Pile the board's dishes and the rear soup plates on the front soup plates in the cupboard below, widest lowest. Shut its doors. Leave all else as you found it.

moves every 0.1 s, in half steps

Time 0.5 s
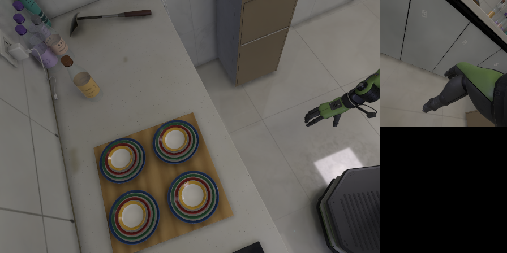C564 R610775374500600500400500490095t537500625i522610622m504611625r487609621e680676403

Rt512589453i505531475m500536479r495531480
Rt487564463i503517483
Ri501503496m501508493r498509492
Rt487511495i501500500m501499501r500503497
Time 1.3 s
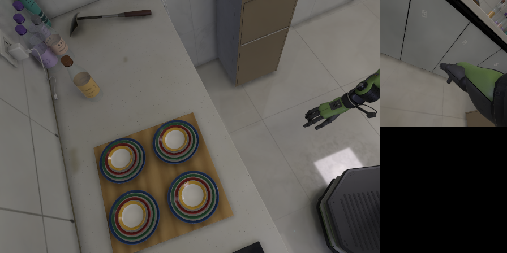C564 R610775374500600500400500490000t551591589i528623616m504569618r486584620e680676403

Rt482487506i501489505m501470451r504453439
Rt490494502i501496501m500497480
Rt498497500i500497500m500500493
Ri500501499m500501495r500501496
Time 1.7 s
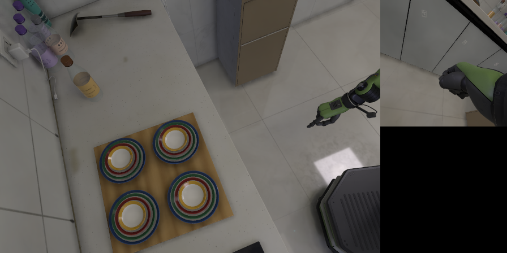C564 R610775374500600500400500490000t533579595i529608623m505539568r490537560e680676403

B504500494
B515500479
B529499461
B539498447
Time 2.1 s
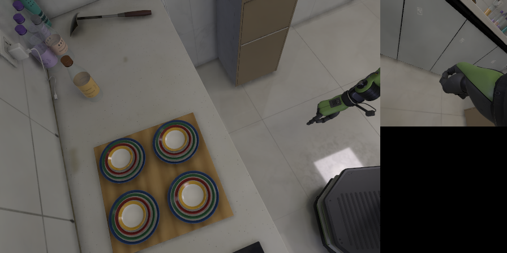C564 R610775377500600500400500494000t533578594i528606624m505540564r490538558e681676403

R499502502 B542498443
B539498447
B530499460
B517499478
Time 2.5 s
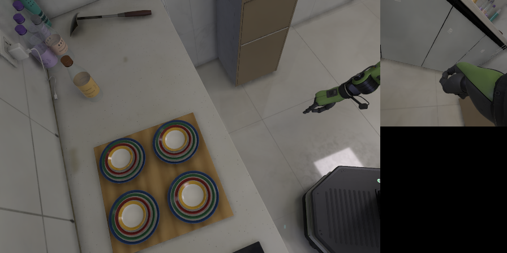C564 R609775389500600500401500512000t533578594i528606624m505540564r490538558e684676403

R501498498
hold
hold
R498500499
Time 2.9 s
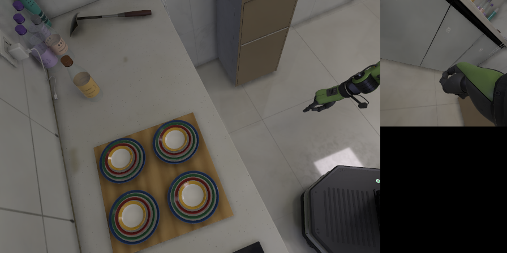C564 R609775390500600500401500513000t533578594i528606624m505540564r490538558e684676403

hold
hold
R497500501499502502500
R480498507490514510500
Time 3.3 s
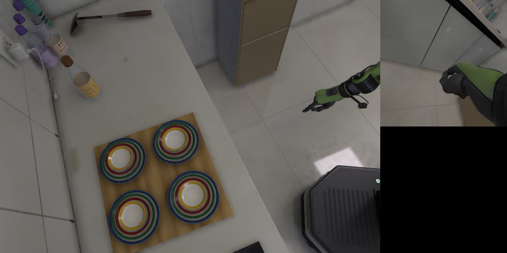C564 R609775390499600500401500513000t533578594i528606624m505540564r490538558e684676402

R459498516478526518500
R444496521469536526500
R435496520463542532500
R432494518459542534500
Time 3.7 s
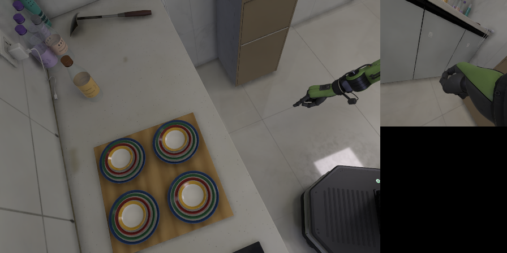C564 R599774392484597484407490534000t533578594i528606624m505540564r490538558e686685398

R433492517458540533500
R433490512457538535500
R431490509455534534500
R431488504452532535500
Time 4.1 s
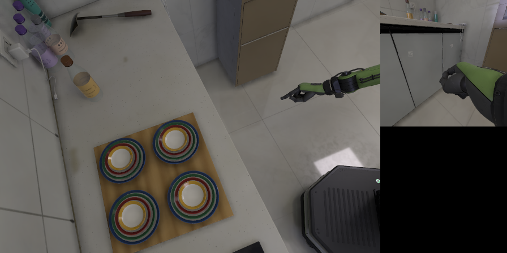C564 R583771395453580463425485564000t533578594i528606624m505540564r490538558e685700389

R430488501451530534500
R430486497450526536500
R432484491448524535500
R430482485446522534500
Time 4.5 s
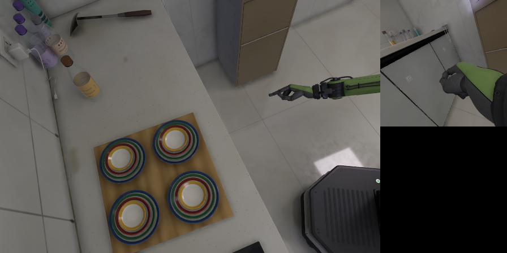C564 R565767393425543450444499583000t533578594i528606624m505540564r490538558e678714380

R428480481445518535500
R428478477445514535500
R428476473445512535500
R427472467445508535500
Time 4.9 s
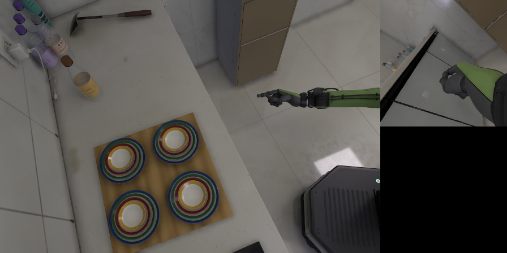C564 R551761389414506449451518585000t533578594i528606624m505540564r490538558e664726369

R425470462443504534500
R426466455443502534500
R425462450443498534500
R423458445443496534500
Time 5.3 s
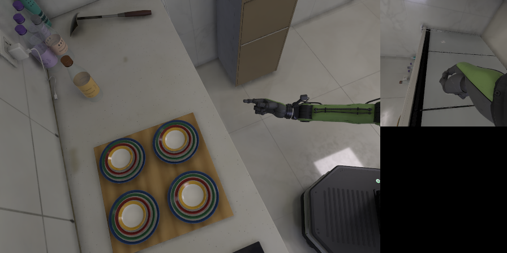C564 R534751379419457460443541571000t533578594i528606624m505540564r490538558e647732357

R425454441445492535500
R430450437449490533500
R438452439454488529500
R453460450464488523500
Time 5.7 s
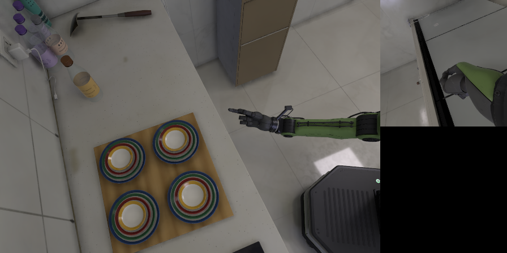C564 R520741368433430475429549551000t533578594i528606624m505540564r490538558e630732345

R466470462474492517500
R484482479486494508500
hold
R502500501500500500500
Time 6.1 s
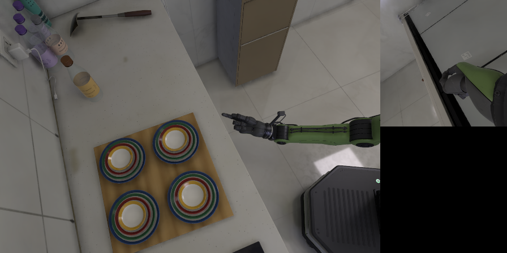C564 R515735362443420485422549539000t533578594i528606624m505540564r490538558e624731341

hold
hold
R489490496498500499500
R475480491
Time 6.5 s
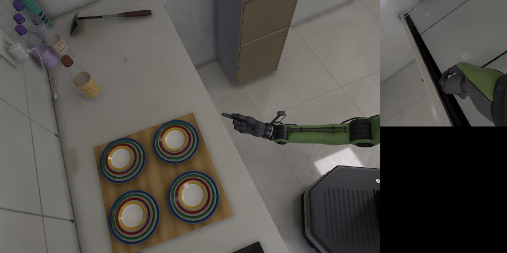C564 R514735362442420485422549538000t533578594i528606624m505540564r490538558e624731341

R468476488496500500500
R468480488
R469478489497500498500
R471480490497500498500
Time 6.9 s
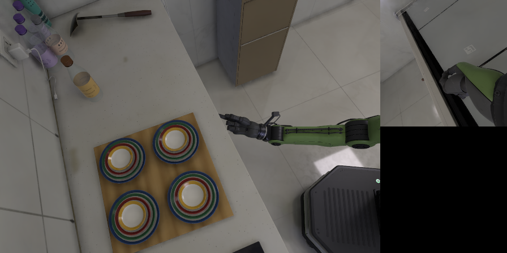C564 R507730359442420487422551537000t533578594i528606624m505540564r490538558e619729339

R475482491496500500500
R480488491
R483490493498500499500
R487490495498500499500
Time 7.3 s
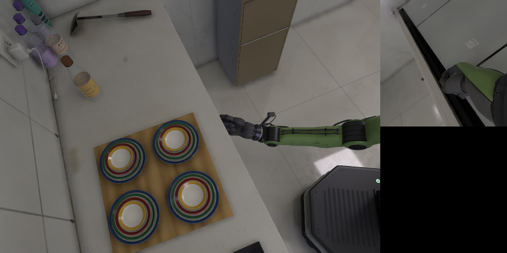C564 R502727357442420489422552536000t533578594i528607624m505540564r490538558e615727338

R494488499
R498482499
R500480500i501503498
R502480501502500501500i501502498
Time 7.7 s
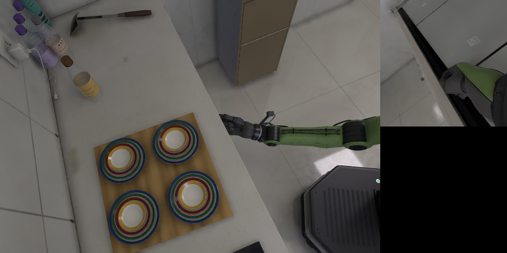C564 R501724357441420489423553535000t533578594i527609623m505540564r490538558e616728338

R504482500i502502498
R510486503i503501498
R517488507505500503500i504499498
R522492510507502504500i504495498
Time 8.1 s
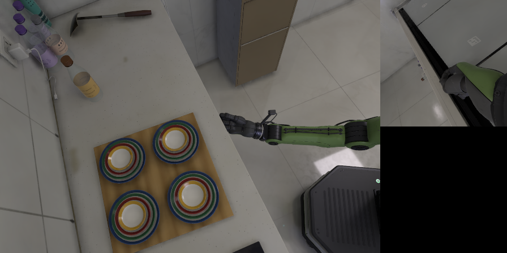C564 R503723358440421489423553535000t533578594i526614621m505540564r490538558e619729338

R525494512508502502500i504496499
R529498514508502502500i505498498
R530500515508502502500i505497500
R533500519508502502500i505496501
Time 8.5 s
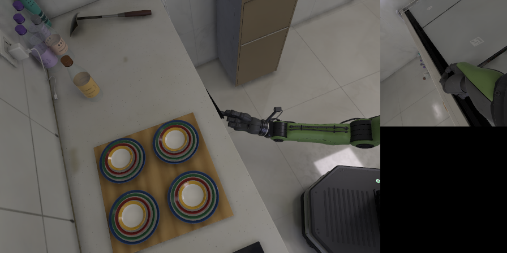C564 R509723360441421486423551538000t533578594i528613617m505540564r490538558e625731341

R539502525512502503500i505496502
R547504534514502504500
R553504537518500505500i505496502
R555504541520500505500i504497502
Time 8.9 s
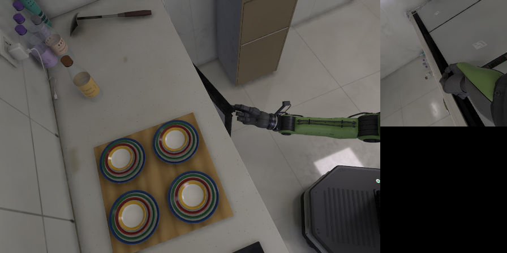C564 R519724366441422479422547542000t533578594i529611619m505540564r490538558e634733347

R555504541520500505500i504497502
R552502542521498507500
R547504543520498509500i504500501
R541504544518498508500i503499501
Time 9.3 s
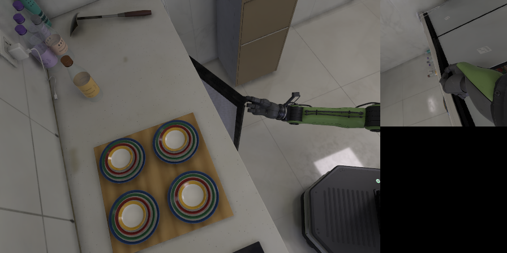C564 R530726375444423468420538547000t533578594i530611620m505540564r490538558e641731356

R540504546517498510500i503498501
R540504546517498510500i502496502
R540502543516498509500i502495502
R536500537514498508500
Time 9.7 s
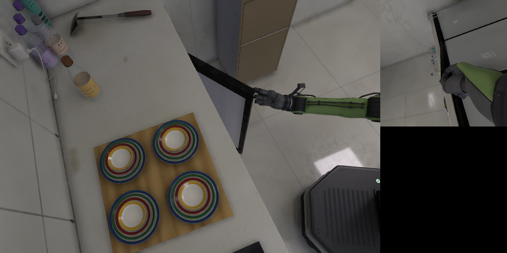C564 R538727384449425459418529548000t533578594i528613620m505540563r490538558e644728364

R522498522510500506500i503493503
hold
Ri503491503m500501501
Ri503492503
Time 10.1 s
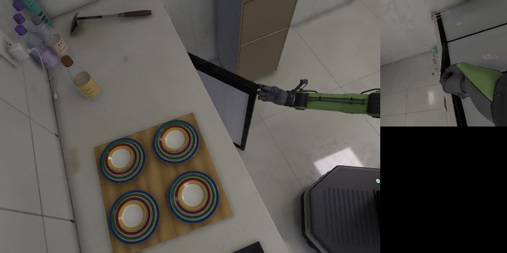C564 R541728387450425456417526549000t533578594i529613620m505540563r490538558e644727366

R500498500i503491503
R500508500500502500500i502491503m500502502
R502518501498504496500i502491503
R505522507i501492502
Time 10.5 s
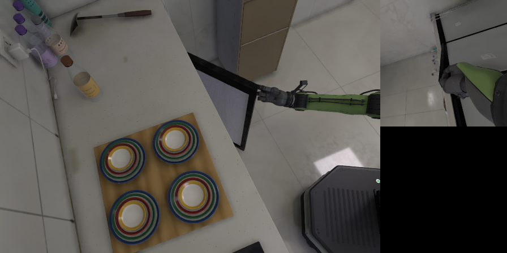C564 R541729387449426457418528550000t533578594i531606623m505540563r490538558e644728365

R511522518502504501500m501501503
R520518534505504503500i499501500
R528510548511504502500i499504499m500499500
R519492564527512490500i498506498
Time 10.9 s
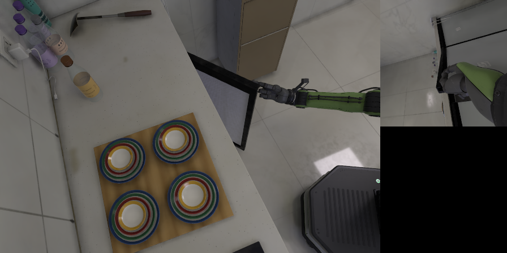C564 R545733393449427455419525552000t533578594i530605623m506541565r490538558e641726368

R504476574542520476500i498505498
R494466563549522466500m500500499
R486466545550522464500
R483464525551520463500i500501500
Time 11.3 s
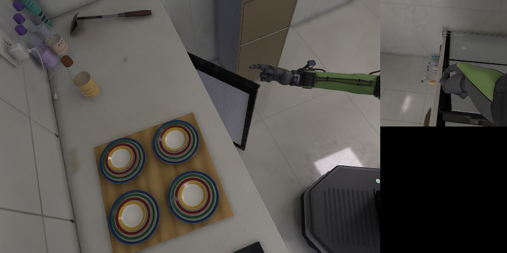C564 R543728406429458444433519571000t533578594i529609621m506541564r490538558e651718381

R485466510552518461500
R489468496551514463500
R490472485550514464500
R493478475550514464500
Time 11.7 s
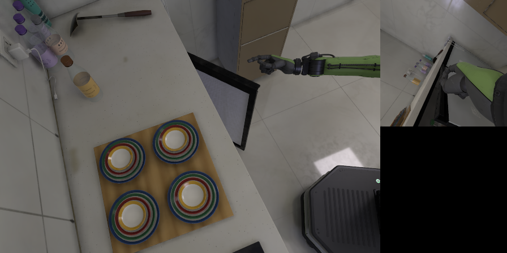C564 R540723406417502445445506583000t533578594i529610621m506541564r490538558e661707391

R496482470549516466500
R498484471544518468500
R499486474539520472500
R500488477534522473500
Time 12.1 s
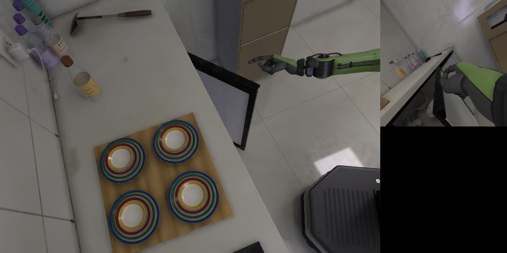C564 R539721400416539463455488589000t533578594i529610621m506541564r490538558e664702395

R498490480527526474500
R491492479517528475500
R484494472507526476500
R476496458499522474500
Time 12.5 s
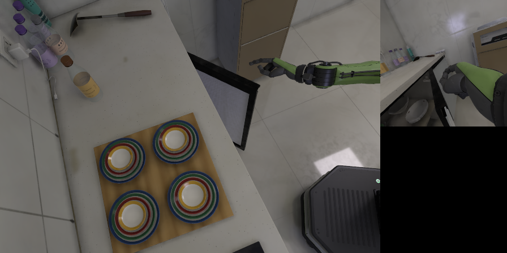C564 R538719396419557485470483594000t533578594i529610621m506541564r490538558e656713386

R474496446491518467500
R471502435486512460500
R468510431481504452500
R468522435478498446500
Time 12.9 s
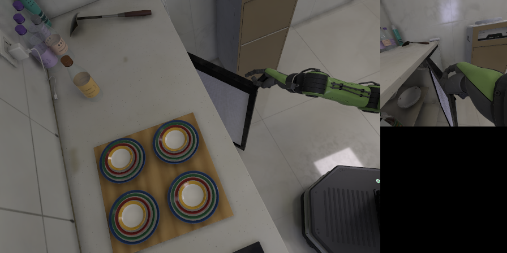C564 R533720385434574487477496597000t533578594i529610621m506541564r490538558e632723368

R471532446477494443500
R488530468486492453500
R508524493497492466500
R526516519505494482500
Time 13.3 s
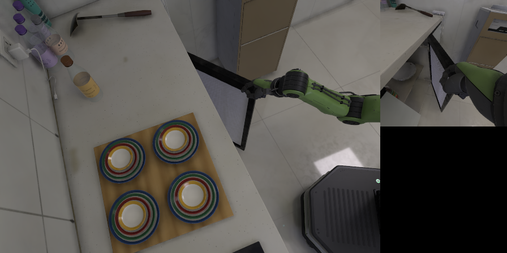C564 R530727375468591475475517595000t533578594i529610621m506541564r490538558e615720359

R532512537515496495500
R536510546519494499500
R538512550522494499500
R540512555524490498500
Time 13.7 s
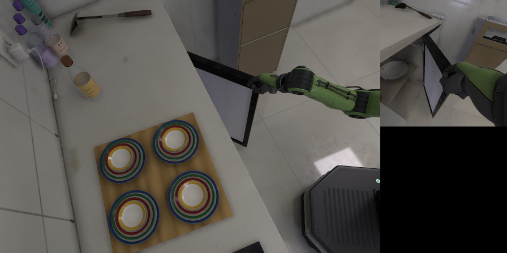C564 R537729383471594484472507596000t533578594i529609622m506541564r490538558e623721365

R543512562527488497500
R542512568531488495500
R542510572530486492500
R539510577529486489500
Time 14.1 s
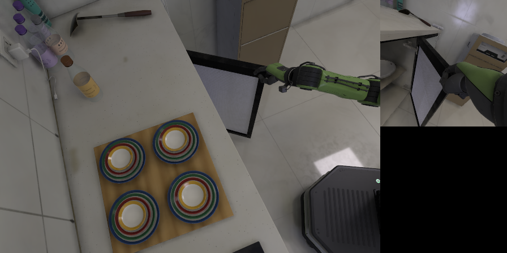C564 R547732400475597505462486591000t533578594i529609622m506541564r490538558e637719376

R534508582530488487500
R531506587529488486500
R527506589527490485500
R521504593524492486500
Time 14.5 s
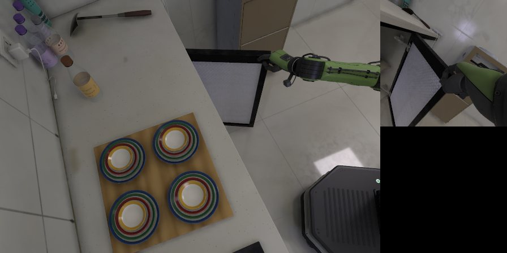C564 R554734419484596524451472583000t533578594i529609622m506541564r490538558e646712386

R515502594521494487500
R510500596518496489500i499502499
R503500596514500492500
R496498595509502496500
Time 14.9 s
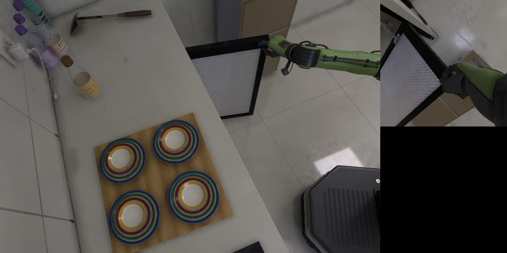C564 R556735440491593536446465577000t533578594i529610621m506541564r490538558e647706392

R492498590505504499500i500501500
R488496585501508503500
R485496579497510505500
R481496572495512509500i500499500
